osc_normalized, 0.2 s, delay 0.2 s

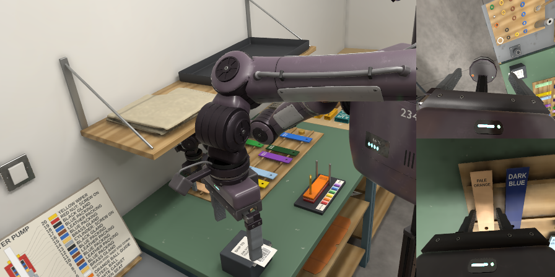R 288 -748 29, 0 0 -100, -91 -42 0, 47. L 512 -6 447, 0 0 -100, 0 -100 0, 110. Base. Camera 738 455 909, -35 -81 -47, -88 45 -13

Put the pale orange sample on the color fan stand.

[0.006, 0.007, 0.006, 0.000, 0.000, 0.000, 0.15, 0.000, 0.000, 0.000, 0.000, 0.000, 0.000, -1.00, 0.000, 0.000, 0.000]
